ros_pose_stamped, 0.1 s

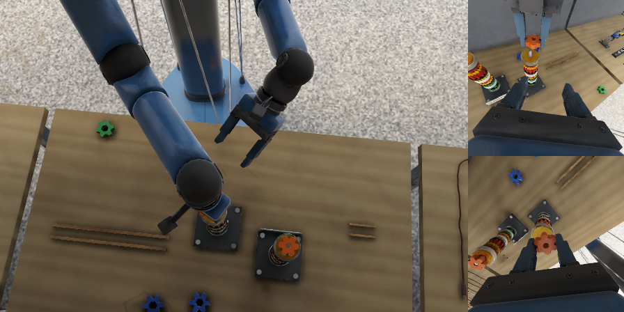R 553 64 284, 0 -1 -100, -61 -79 1, 39. L 427 123 289, 55 -56 -62, -71 -70 0, 69. Base. Camera 733 128 1220, -30 0 -95, 2 100 -1
right_pose: {position: {x: 0.5526, y: 0.0642, z: 0.2836}, orientation: {x: 0.947, y: -0.321, z: -0.001, w: 0.005}}
right_gripper: {position: 0.0392}
left_pose: {position: {x: 0.4273, y: 0.1233, z: 0.2888}, orientation: {x: 0.829, y: -0.348, z: 0.404, w: 0.168}}
left_gripper: {position: 0.0693}
base: {forward: 0.0000, left: 0.0000, turn_left: 0.000}

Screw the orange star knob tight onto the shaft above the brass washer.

right_pose: {position: {x: 0.5540, y: 0.0742, z: 0.2822}, orientation: {x: 0.947, y: -0.320, z: -0.001, w: 0.003}}
right_gripper: {position: 0.0296}
left_pose: {position: {x: 0.4273, y: 0.1228, z: 0.2890}, orientation: {x: 0.829, y: -0.348, z: 0.404, w: 0.168}}
base: {forward: 0.0001, left: -0.0001, turn_left: 0.000}
